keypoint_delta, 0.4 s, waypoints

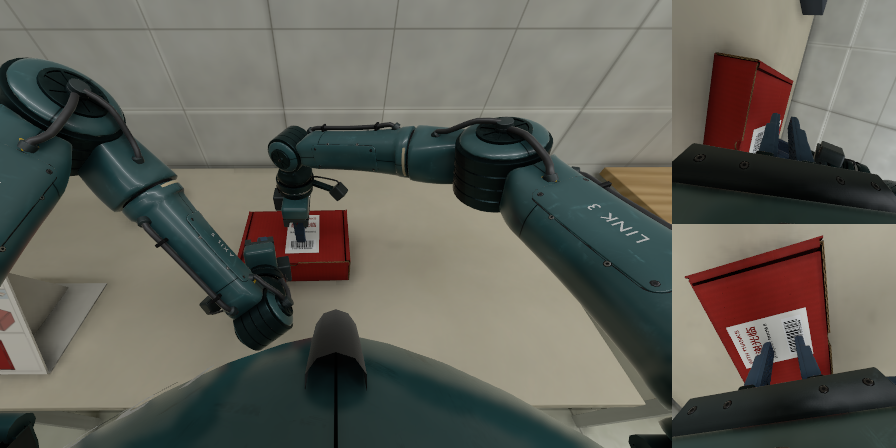R -78 457 392, -2 100 0, 2 0 -100, 30. L -147 432 326, -25 41 88, -4 -91 41, 13. Base. Head 0 48. Camera 566, 0 74 67, 100 0 0

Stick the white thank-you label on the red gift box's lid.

R500518490501500499501499499 L390450538519543492546573446 B500500500
